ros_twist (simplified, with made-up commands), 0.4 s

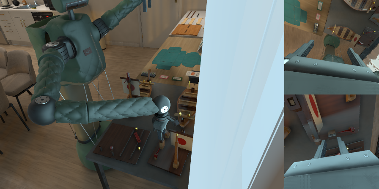R 799 -364 115, 0 1 -100, -6 -100 -1, 36. L 523 196 623, 0 0 -100, 14 -99 0, 110. Camera 1043 -1044 907, -36 73 -58, 92 39 -8

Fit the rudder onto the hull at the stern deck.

right_twist: {linear: {x: 0.002, y: -0.004, z: -0.057}, angular: {x: -0.02, y: 0.01, z: -0.01}}
right_gripper: {position: 0.036}
left_twist: {linear: {x: 0.000, y: 0.000, z: 0.000}, angular: {x: 0.00, y: 0.00, z: 0.00}}
left_gripper: {position: 0.110}
